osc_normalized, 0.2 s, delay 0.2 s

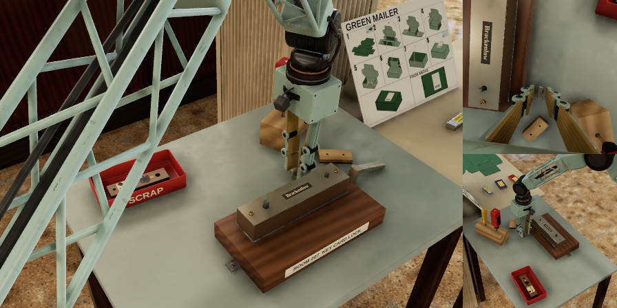R 837 490 41, 0 0 -100, -2 100 0, 32. Base. Camera 241 -161 778, 42 66 -63, 84 -54 0

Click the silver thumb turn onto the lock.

[0.000, 0.000, 0.000, 0.000, 0.000, 0.000, 0.98, 0.000, 0.000, 0.000]
